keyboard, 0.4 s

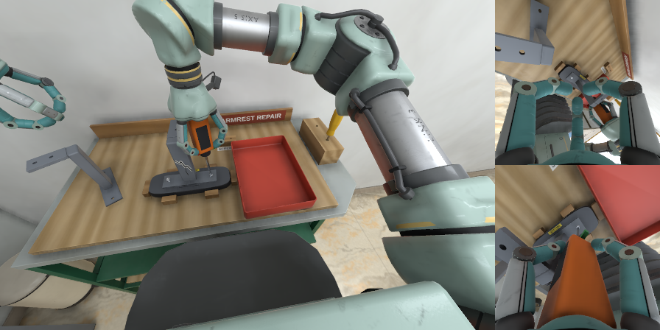R -112 283 324, -1 100 1, 56 1 -83, 41, tips 0 -28 145, 28 16 146, -23 12 146. L -401 210 323, 39 88 26, -4 -27 96, 18, tips 0 17 132, 15 -9 133, -15 -8 133. Base. Head -8 48. Camera 1316, 0 75 67, 100 0 0

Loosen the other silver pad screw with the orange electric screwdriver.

R> f3 x15
